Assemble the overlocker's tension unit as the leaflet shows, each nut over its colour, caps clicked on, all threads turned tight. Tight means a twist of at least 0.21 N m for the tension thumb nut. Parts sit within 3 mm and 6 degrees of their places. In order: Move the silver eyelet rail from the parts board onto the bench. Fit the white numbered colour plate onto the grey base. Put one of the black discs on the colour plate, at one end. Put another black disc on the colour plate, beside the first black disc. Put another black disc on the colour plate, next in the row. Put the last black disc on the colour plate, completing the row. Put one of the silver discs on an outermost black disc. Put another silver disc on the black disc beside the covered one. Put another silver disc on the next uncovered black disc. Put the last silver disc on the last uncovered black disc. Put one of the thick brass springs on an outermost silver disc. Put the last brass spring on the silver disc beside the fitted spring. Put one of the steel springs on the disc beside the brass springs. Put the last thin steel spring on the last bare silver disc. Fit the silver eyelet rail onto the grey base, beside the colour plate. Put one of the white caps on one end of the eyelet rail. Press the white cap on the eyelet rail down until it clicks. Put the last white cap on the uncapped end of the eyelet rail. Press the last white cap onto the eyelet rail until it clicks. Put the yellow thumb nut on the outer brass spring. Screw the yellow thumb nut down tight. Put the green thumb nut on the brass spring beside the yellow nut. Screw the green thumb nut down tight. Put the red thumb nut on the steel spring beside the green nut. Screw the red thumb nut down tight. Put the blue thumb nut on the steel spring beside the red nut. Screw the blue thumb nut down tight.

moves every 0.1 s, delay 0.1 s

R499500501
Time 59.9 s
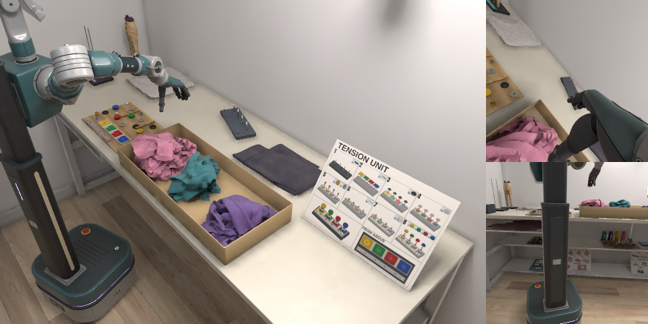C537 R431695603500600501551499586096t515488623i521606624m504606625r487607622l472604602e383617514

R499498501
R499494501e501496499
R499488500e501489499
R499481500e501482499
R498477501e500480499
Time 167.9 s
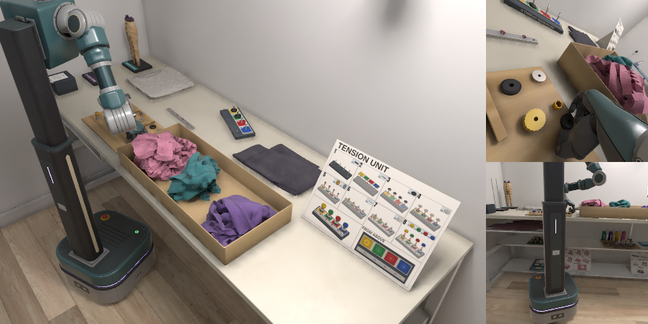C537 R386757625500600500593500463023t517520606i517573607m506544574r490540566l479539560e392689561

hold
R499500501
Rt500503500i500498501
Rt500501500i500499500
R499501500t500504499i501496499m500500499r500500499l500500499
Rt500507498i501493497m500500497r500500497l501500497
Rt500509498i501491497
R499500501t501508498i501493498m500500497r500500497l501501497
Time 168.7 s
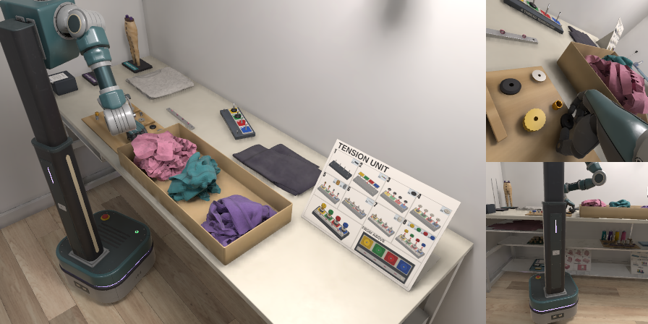C537 R386757625500600500593500463015t517526605i517568606m506544572r490540563l479539557e392689561

Rt501508498m500500497r500500497l501500497
Ri501493498m500500497
Rt501508498i501492498m500500497r500500497l500500498
Ri501491498m500500497r500500497l500500498
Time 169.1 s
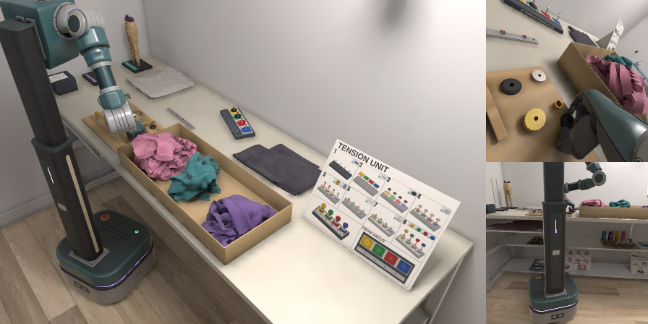C537 R386757625500600500593500463015t517527606i517568606m506544568r490540560l479539554e392689561

Rt501509497m500500497l500500498
hold
Rm500500497r499501499l500501499
R499500500
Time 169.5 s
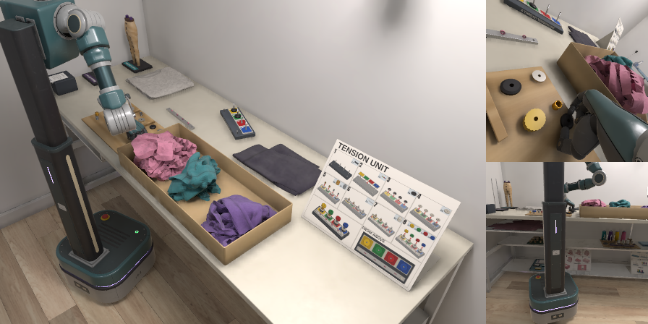C537 R386757625500600500593500463014t517526606i517568607m506544565r490540558l479540552e392689561

R499492500
R500481501m500501499r500501499l500501499
R500468501
R500459501
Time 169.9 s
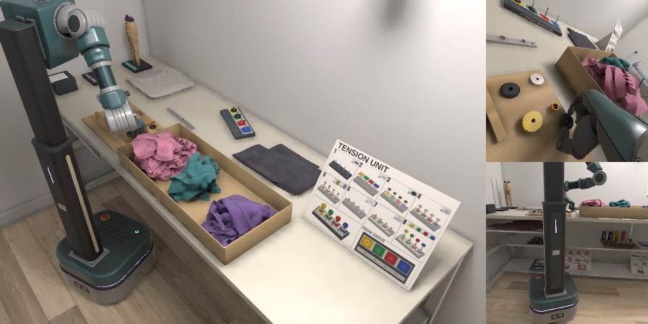C537 R386750625500600500593500463015t517527606i517568608m506545563r490541557l478541552e393688560

R501456502500498500500i502491496r500502499l500501499e485496486
R505459503500496500500e468498481
R515467505500494500500e472497482
R527475508500492499500e488496489
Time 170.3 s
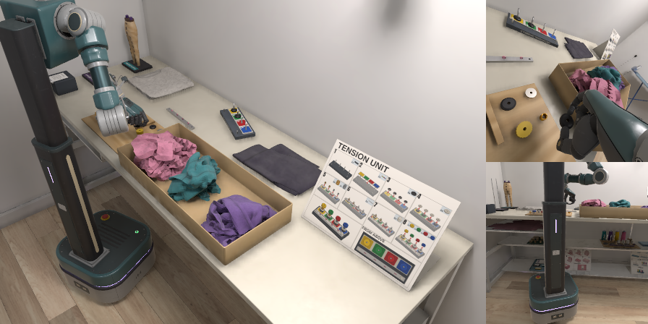C537 R389733626499600500595501467015t517527606i518568608m506545563r490543556l478542551e385687554

R541485512500489499500e497496492
R549493515500488500500e507495495
R552498515500488500500
R552499516501488499500
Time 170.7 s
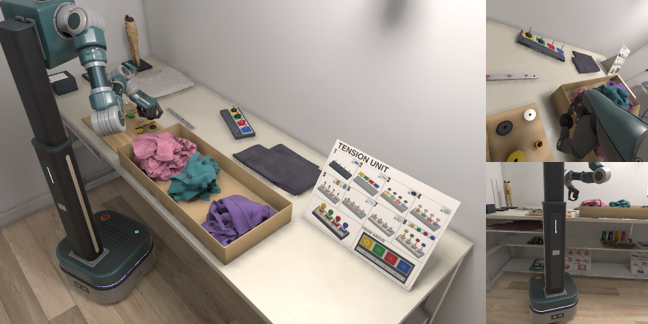C537 R407729631499600500598501483015t517527607i518568608m506545563r490543556l478542551e388685552

R552500516501488499500
R552500516500488499500
R552500515500488500500e537482503
R551500515500488500500e536481503
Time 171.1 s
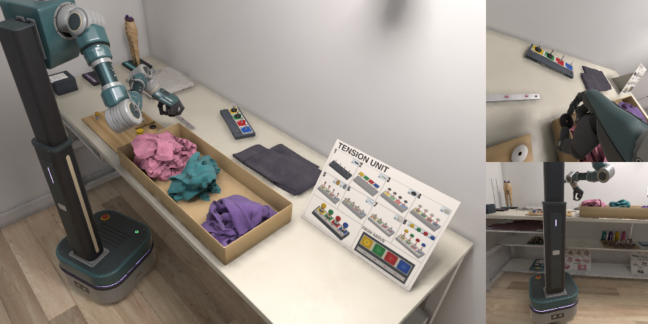C537 R429730637500600499600500500015t517527607i518568608m506545563r490543556l478542551e402679554

R552501515501488500500e532481504
R551502515501488499500e528483505
R551503515501488499500e527483507
R551503515500488500500
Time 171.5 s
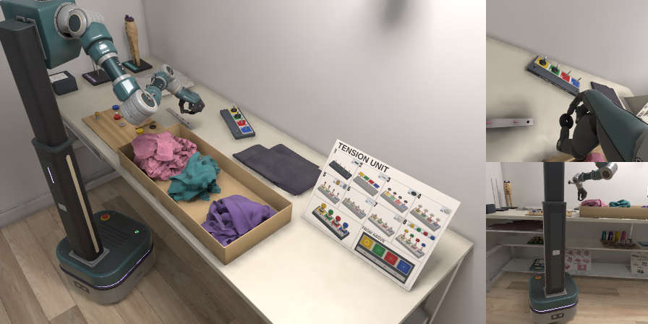C537 R451731644500600500599500517015t517527607i518568608m506545563r490543556l478542551e414672557

R552504514500488500500
R551504514501488500500
R551504514501488499500
R551504514501488499500
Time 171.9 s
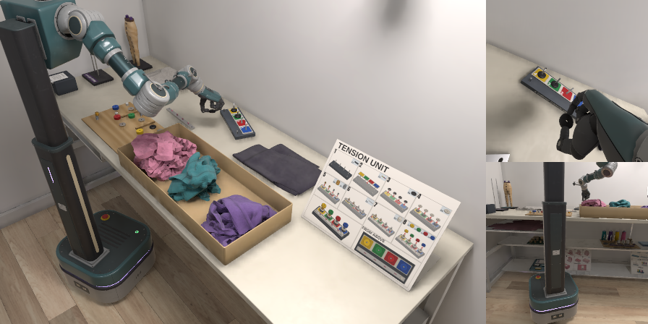C537 R473732650500600500594501534015t517527606i518568608m506545563r490543556l478542551e424668563

R551505514500488499500
R549505514500488500500
R544506512500489500500
R536508510501491499500
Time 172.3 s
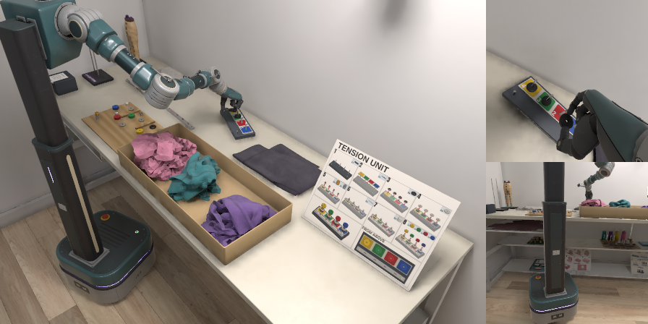C537 R493734655499600500587501549015t517527606i518568608m506545563r490543556l478542551e431666573

R522510507501495499500
R511511504500497499500
hold
R499503500500500500500
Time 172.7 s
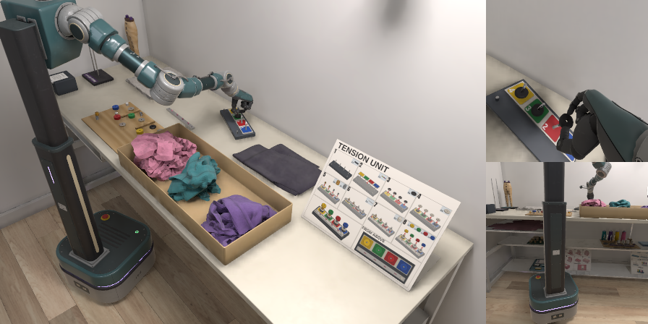C537 R501738658500600500584500554015t517527606i518568608m506545563r490543556l478542551e432667579

hold
hold
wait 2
R498499499
R497499498
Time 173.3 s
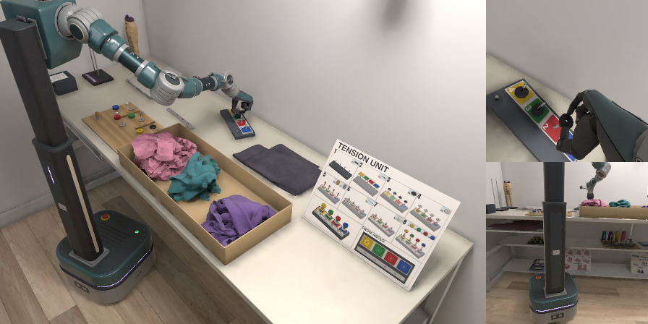C537 R500738658500600500585500553015t517527606i518568608m506545563r490543556l478542551e432667579

hold
hold
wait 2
R499500500
R499502499
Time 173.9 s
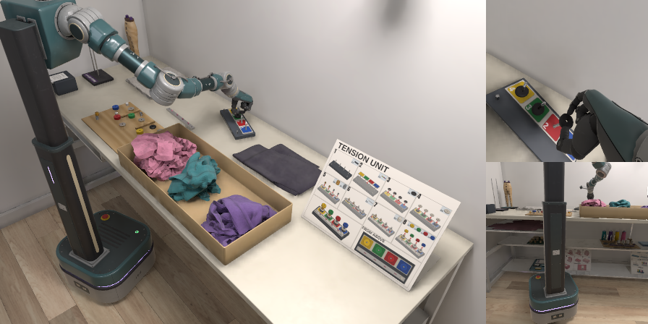C537 R500739657500600500585500553015t517527606i518568608m506545563r490543556l478542551e432667579

R499503499
R498503499
R498502499
R498502499
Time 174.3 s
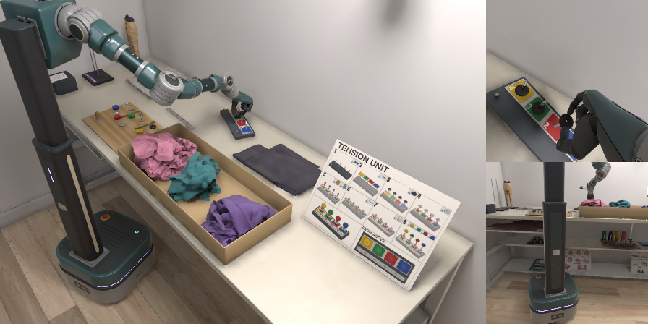C537 R500740657500600500585500553015t517527606i518568608m506545563r490543556l478542551e432668579

R499504499
R499505500
R499505500
R499505500
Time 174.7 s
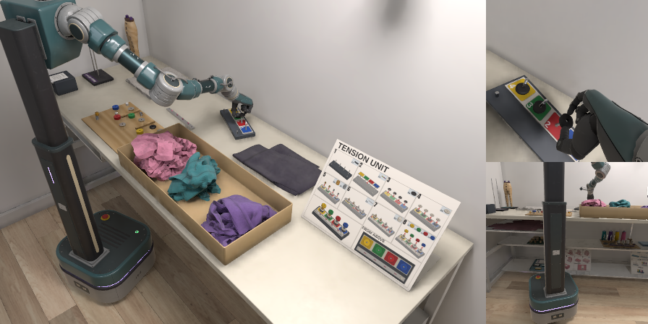C537 R500742657500600500585500553015t517526607i518567607m506545563r490543556l478542551e431669580

R498505500
R498506500
R499506500
R499505499
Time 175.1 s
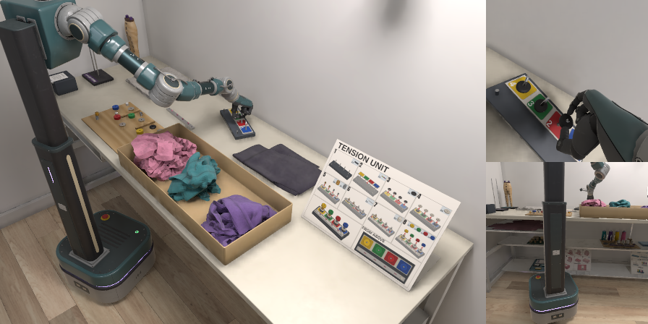C537 R500745657500600500585500553015t517526607i518567607m506545563r490543556l478542551e431670581

R498503499
hold
hold
hold
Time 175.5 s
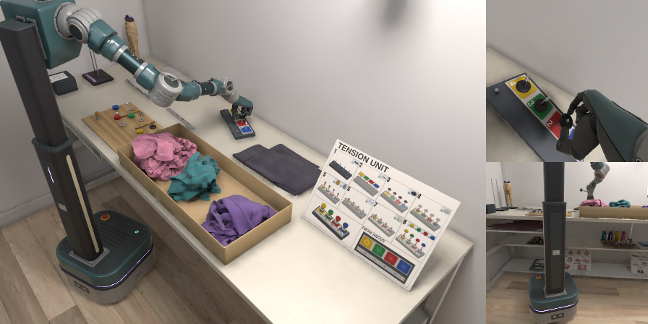C537 R500745657500600500585500553015t517526606i518567607m506545563r490543556l478542551e431670581

R498500499
R497498499
hold
R498498500
